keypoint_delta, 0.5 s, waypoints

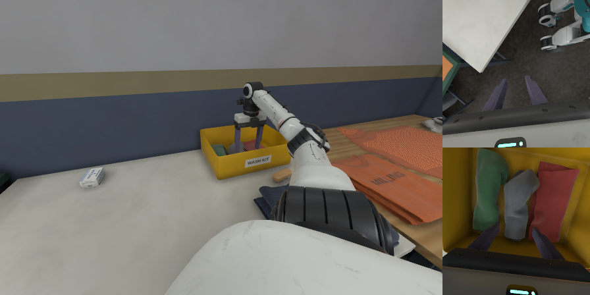R 120 368 670, -1 100 4, 94 0 33, 92. L -398 238 -258, -10 98 15, 91 15 -40, 51. Base. Head -66 29. Camera 460, 0 48 88, 100 0 0

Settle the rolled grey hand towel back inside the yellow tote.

R487483536482495534492495537 L500500500 B500500500
